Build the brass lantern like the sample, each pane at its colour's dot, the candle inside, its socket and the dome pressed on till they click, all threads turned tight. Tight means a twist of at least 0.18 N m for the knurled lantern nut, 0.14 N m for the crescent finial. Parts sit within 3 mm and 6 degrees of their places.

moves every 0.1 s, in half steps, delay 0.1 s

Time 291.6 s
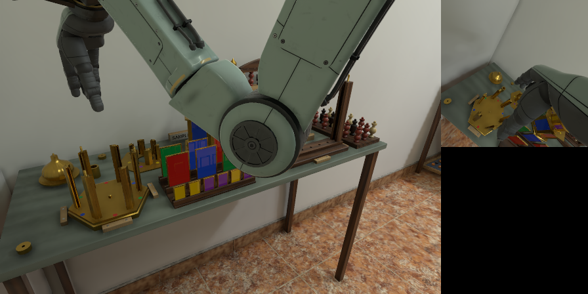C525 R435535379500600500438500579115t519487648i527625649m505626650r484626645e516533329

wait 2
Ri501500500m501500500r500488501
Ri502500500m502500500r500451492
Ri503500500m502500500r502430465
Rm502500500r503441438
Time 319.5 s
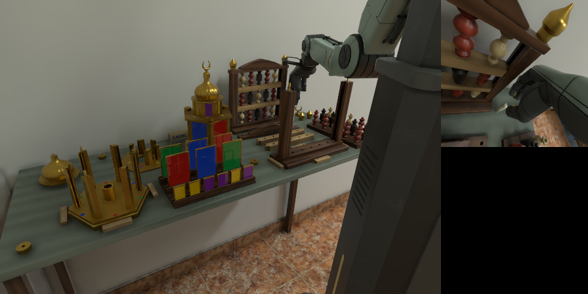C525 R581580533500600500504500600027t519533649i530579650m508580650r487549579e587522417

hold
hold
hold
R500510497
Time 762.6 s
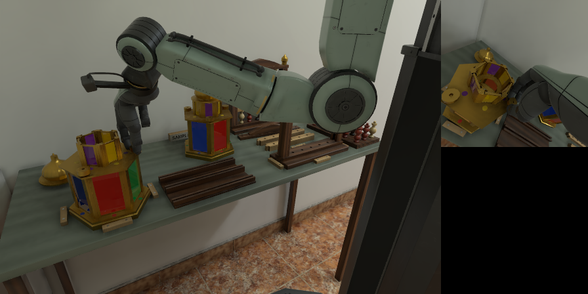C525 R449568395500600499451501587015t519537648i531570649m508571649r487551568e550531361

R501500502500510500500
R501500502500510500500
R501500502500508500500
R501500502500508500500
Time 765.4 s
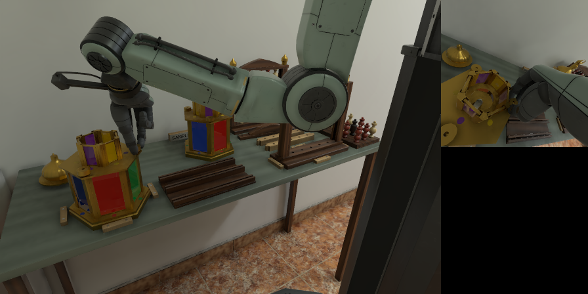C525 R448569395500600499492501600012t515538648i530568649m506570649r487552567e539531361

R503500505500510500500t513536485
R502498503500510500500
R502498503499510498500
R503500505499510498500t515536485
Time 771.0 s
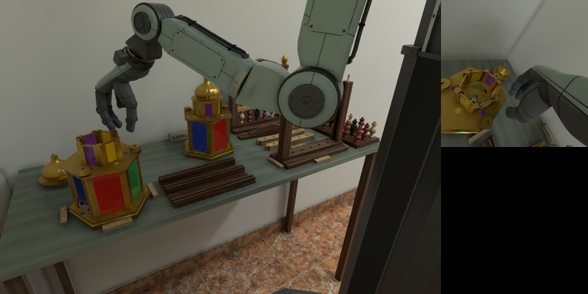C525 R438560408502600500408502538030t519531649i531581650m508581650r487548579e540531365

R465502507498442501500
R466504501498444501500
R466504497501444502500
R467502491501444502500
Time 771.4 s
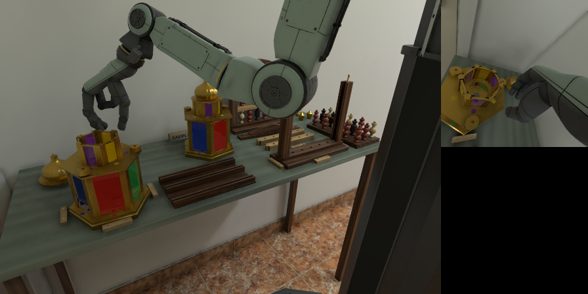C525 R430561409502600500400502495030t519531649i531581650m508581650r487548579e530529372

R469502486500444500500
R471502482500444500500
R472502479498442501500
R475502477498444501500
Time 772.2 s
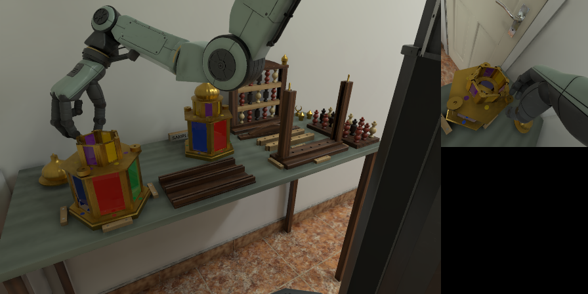C525 R419562400501600501438501421030t519531649i531581650m508581650r487548579e508520385

R494508490500478500500
R497504495500488500500
hold
R500500500
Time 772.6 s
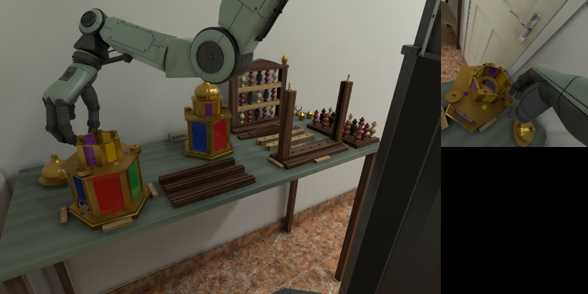C525 R417564398501600501451501413030t519531649i531581650m508581650r487548579e502517386

hold
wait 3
R500506496501498502500
R498512492501496502500
R499514494500494500500
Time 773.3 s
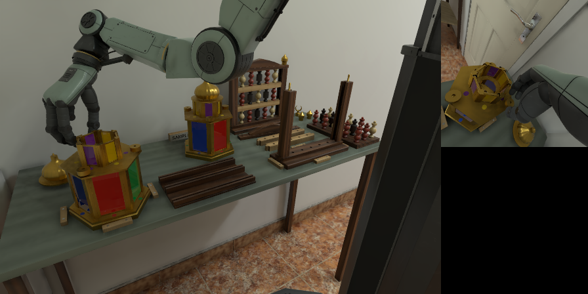C525 R417565398500600501451501413030t519531649i531581650m508581650r487548579e502517386

R499514498500492500500
R500514500500492500500
R500510500
R500506500500498500500
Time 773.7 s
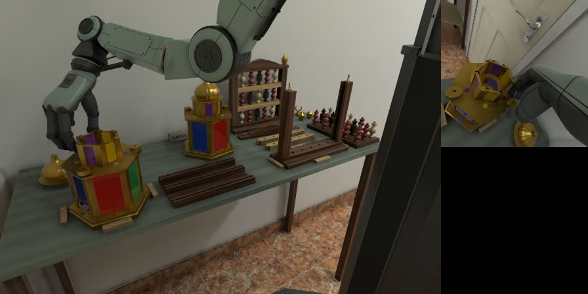C525 R417568397500600501456501410030t519531649i531581650m508581650r487548579e501516386

hold
hold
Rt500502500i500498500m500498500
Rt500505500i500495500m500495500
Rt500505500
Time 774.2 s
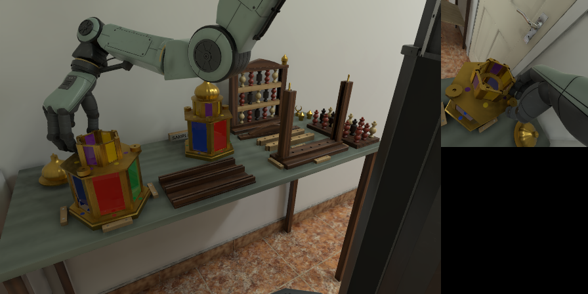C525 R417568397500600501457501410028t520532649i531580650m508580650r487548579e501516386

Rt500505500i500495500m500495500
Rt500499500i500495500m500495500
Rt500499500i500495500m500495500
Ri499495500m500500499
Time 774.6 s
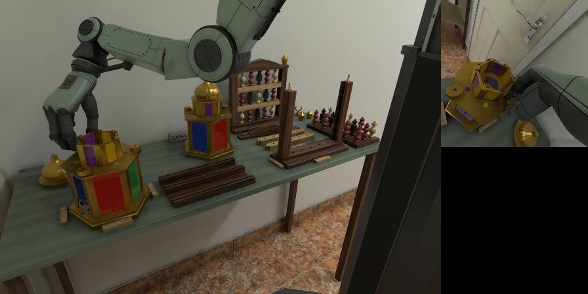C525 R417568397500600501456501410020t519535649i531573650m508574650r487548579e501516386

Ri499494500m500501500
Rt500508498i499497499m500496499
Rt502521494i498492497m499490497r500500497
Rt503532489i497486494m499485494r500500496
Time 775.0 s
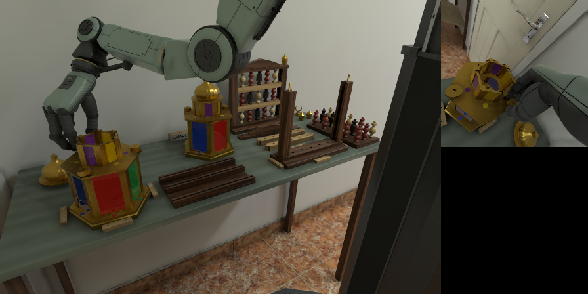C525 R417568397500600501457501410018t519535649i531570650m508573650r487548579e501516386

Rt503527491i498487495m499487494
Rt502528490i498486495m500486494r500500497
Rt503531488i498485494m499484493r500500497
Rt502526491i498488495m499486494r500500497
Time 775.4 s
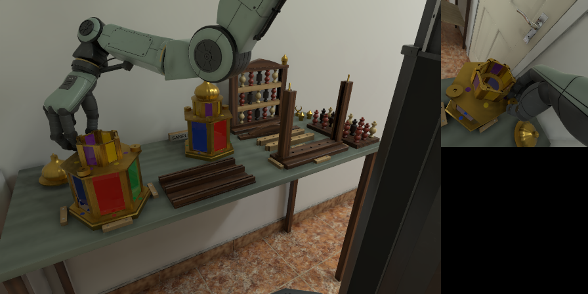C525 R417568397500600501456501410014t520537648i531569650m508572650r487549575e501516386

Rt502527490r500501497
Rt502530488i497488495m500484492r500501497
R498500501500504500500t502534486i496486494m500482491r500501497
R498500501500506500500t503535485m500481491r500501497
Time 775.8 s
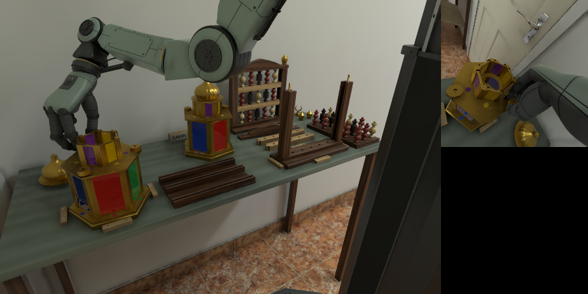C525 R417568397500600501456501410013t520538648i531567649m507572650r487550571e501516386

R498498501500508500500
R497498502500508500500i497485494r500501498
R497500502500508500500
R498500501500510500500
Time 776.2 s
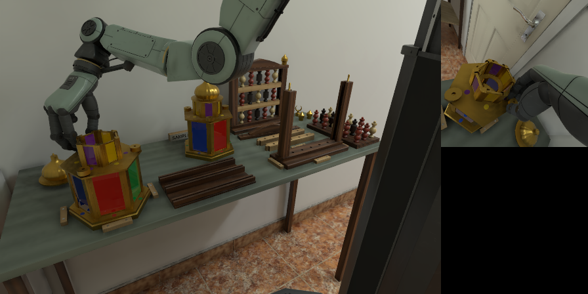C525 R417568397500600501451501413013t520538648i531567649m509573650r487551568e502517386

R498498501500510500500
R497498502500508500500
R497500502500508500500
R497500502501510502500
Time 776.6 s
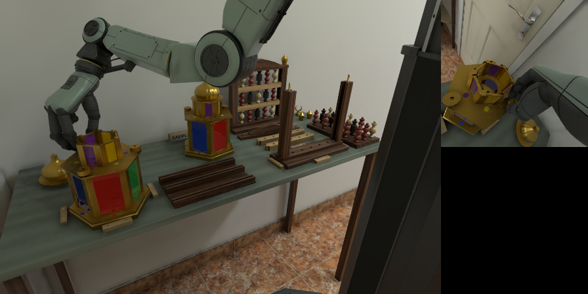C525 R417568397501600500446501416012t520539648i531567649m509573650r487551567e504518385

R496498500501510502500t503534486i497487495m498479490r499501500
R496498500502510499500
R497500502502510499500
R497500502500508500500
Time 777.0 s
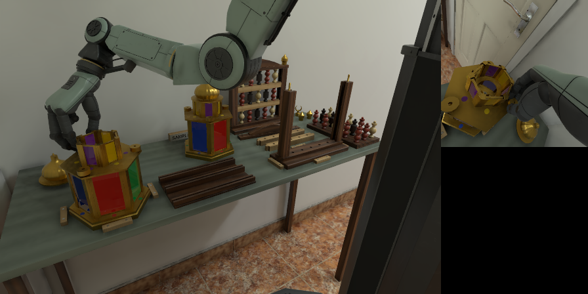C525 R417568397501600501440501420013t519538648i531566649m510573650r486552567e506519384

R497500502500508500500
R497500502500510500500
R497500502500510500500
R497500502500508500500
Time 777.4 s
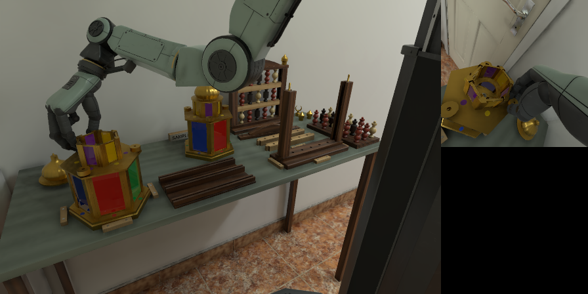C525 R417568397501600501436501424012t518538648i531566649m511574650r486552567e507520383

R497500502500508500500t506535486i497488495m496478489
R497500502500510500500
R495500503500510500500
R495500503503510501500
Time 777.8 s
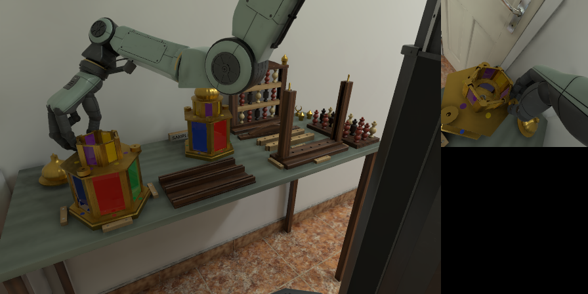C525 R417568397501600500431501428012t516538648i531566649m509574650r486552567e509521382

R495498503503510501500t509535485i497490495m497477488
R495498503500510500500
R493500504500510500500
R494498506500510500500m502479489
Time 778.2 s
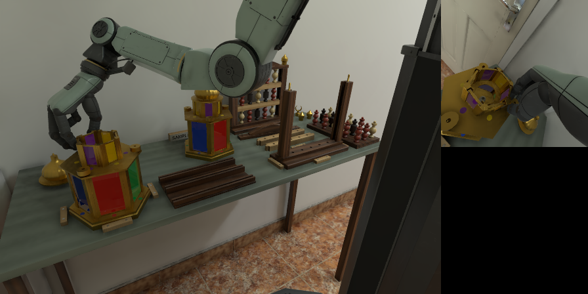C525 R417568396501600500427501432011t519539648i530565648m504573649r486552567e510522381

R494498506501510502500
R493498504501510502500
R493498504500510500500t505534486m500478489
R493498504500512500500
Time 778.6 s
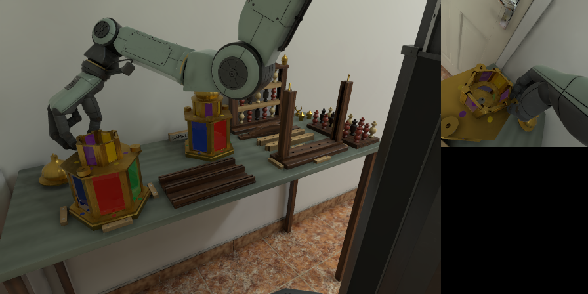C525 R417568396501600501423501436011t519539648i530565648m507573650r486552567e512523380

R494498506501512502500
R494498506501510502500
R494498506500510500500
R494498506500512500500
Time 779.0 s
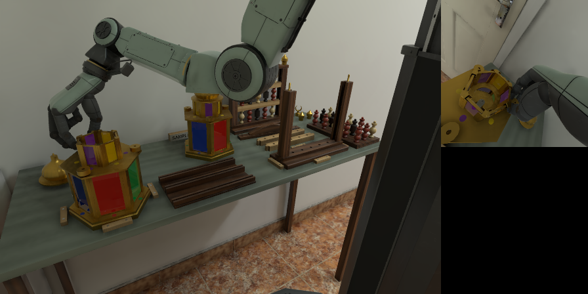C525 R417569396501600500419501441011t518539648i530565648m504573649r486552567e513523379

R494498506501512502500
R494498506501510502500
R494498506500510500500
R494498506500512500500
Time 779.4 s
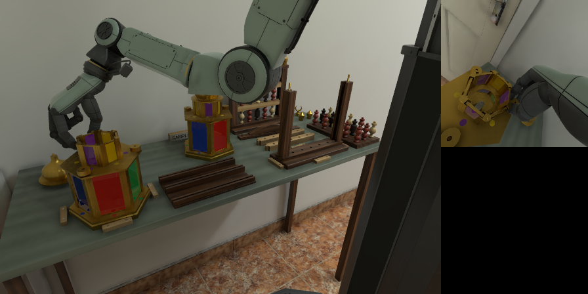C525 R417569396501600500416501446011t518539648i530565648m503573649r486552567e515524378

R494498506501512502500
R494498506501510502500
Rt505534486
hold
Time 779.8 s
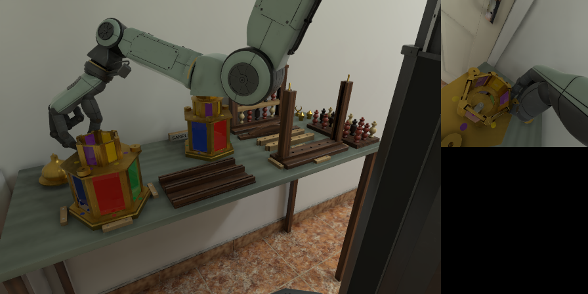C525 R417569396501600500413501451011t517539648i530565648m503573649r486552567e516525377

R494498506502504499500
hold
Rm503477488
hold
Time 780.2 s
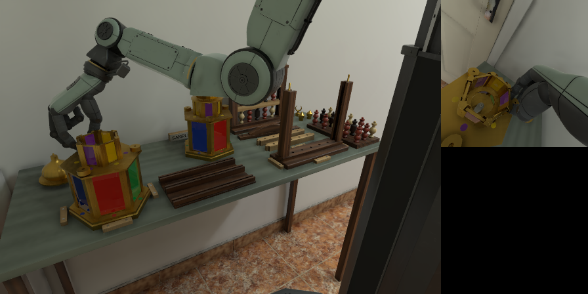C525 R417569396501600501412501452011t517539648i530565648m503573649r486552567e516525377

R498500501500500500500
hold
hold
hold
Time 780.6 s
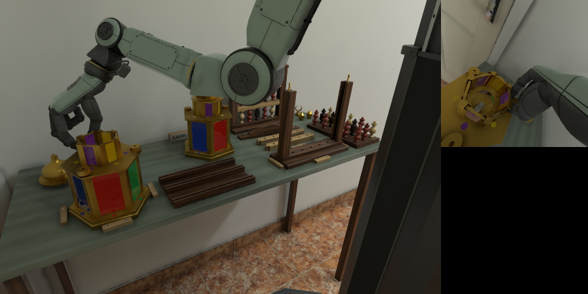C525 R417569396501600501413502451009t517540648i530566648m500571648r486552567e516525377

R500500500500500500500
hold
Rt505532487i498489496m506478488
hold
Rt504532486m503478488
Rt500533486i496484493m496480490
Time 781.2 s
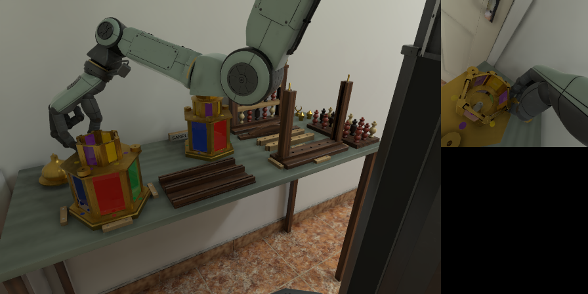C525 R416568397501600501413501451013t521539648i532569650m510573650r486552567e516525377

Rt502535485i497487494m496478489
Rt505534486m503476488
Rt504526491i498492497m501480491
Rt501509497i499497499m498493497
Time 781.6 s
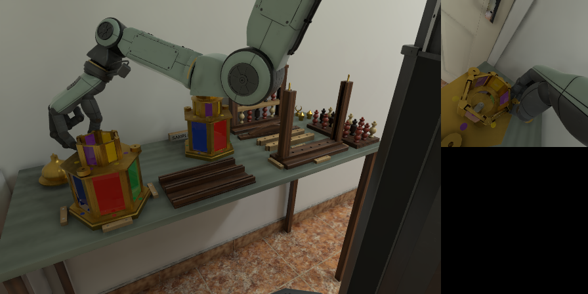C525 R417569396501600501413501451012t516539648i530565648m508574650r486552567e516525377

Rt499500500i500501500m497500500
Rm499500500
Rt501500500i500501500m499500500
Rt501500500m499500500
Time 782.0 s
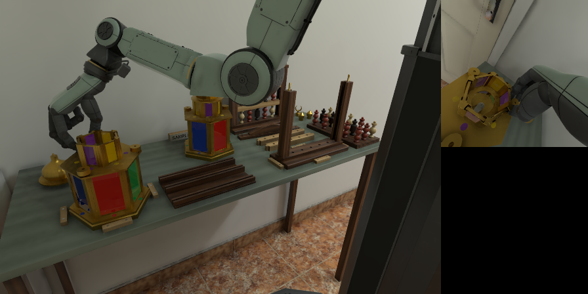C525 R417568396501600501413501451016t515537648i530567649m505576650r486552567e516525377

Rt501498500i500503500m499502500
Rt502494500i500509500m500505499r500499503
Rt503494500i500512501m501506499r501497507
Rt503495500i500509501m503504500r501497508
